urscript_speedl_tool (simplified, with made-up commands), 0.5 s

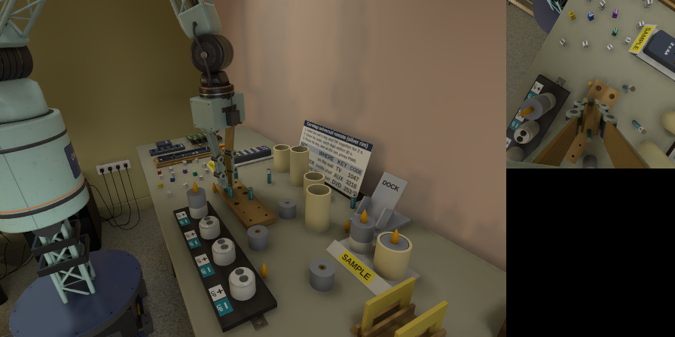R -100 367 731, 0 100 0, 64 0 77, 13. Base. Camera 430, -2 42 91, 100 6 0

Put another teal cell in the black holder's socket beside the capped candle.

speedl(in_tool([0.000, -0.003, -0.041, 0.00, 0.00, -0.12]), a=5)
rq_move(239)
set_base([0.000, 0.000, 0.000])
